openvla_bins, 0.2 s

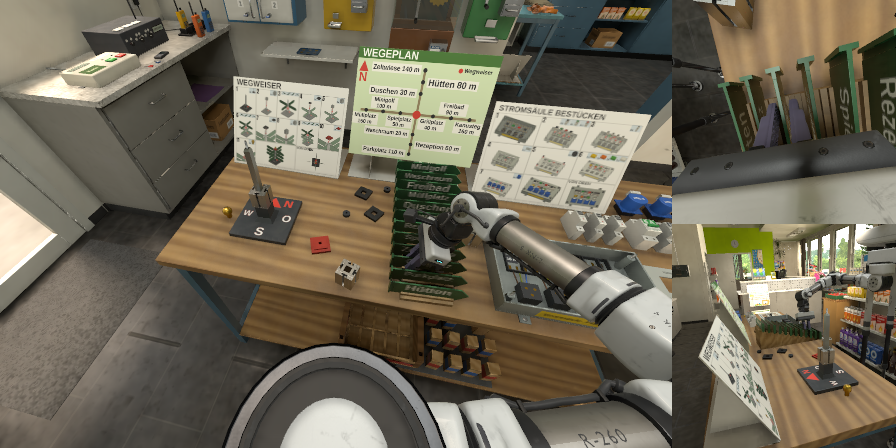R 191 98 681, -34 57 75, 15 -75 64, 15. Base. Camera 1462, 0 -65 -76

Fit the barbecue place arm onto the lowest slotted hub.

128 129 129 128 128 128 0 128 128 128
